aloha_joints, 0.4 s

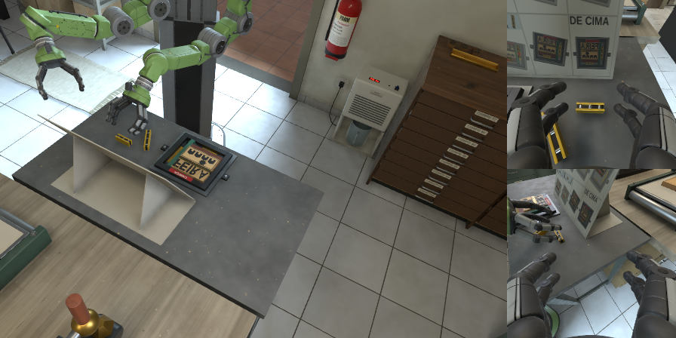R joints 50 -27 93 46 92 -118 63, 505 -396 137, 69 40 -60, 51 -86 0, 104, tips 18 -60 147, 18 60 147, -18 59 147, -18 -60 147. L joints -40 -9 73 41 5 -60 119, 596 -191 76, 70 -40 -59, -50 -87 0, 74, tips 18 45 147, 18 -45 147, -18 -45 146, -18 45 147. Torso joints 669. Base. Camera 1597 84 1007, -66 14 -74, 6 99 14
[-0.703, -0.166, 1.269, 0.713, 0.087, -1.043, 2.079, 0.59, 0.018, 0.045, 0.147, 0.018, -0.045, 0.147, -0.018, -0.045, 0.146, -0.018, 0.045, 0.147, 0.873, -0.468, 1.615, 0.806, 1.605, -2.053, 1.092, 0.82, 0.018, -0.060, 0.147, 0.018, 0.060, 0.147, -0.018, 0.059, 0.147, -0.018, -0.060, 0.147, 0.669, 0.000, 0.000, 0.000]

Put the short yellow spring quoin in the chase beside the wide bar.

[-0.690, -0.107, 1.166, 0.667, 0.062, -0.925, 2.039, 0.59, 0.018, 0.045, 0.147, 0.018, -0.045, 0.147, -0.018, -0.045, 0.146, -0.018, 0.045, 0.147, 0.873, -0.465, 1.614, 0.805, 1.605, -2.053, 1.091, 0.82, 0.018, -0.060, 0.147, 0.018, 0.060, 0.147, -0.018, 0.060, 0.147, -0.018, -0.060, 0.147, 0.669, 0.000, 0.000, 0.000]
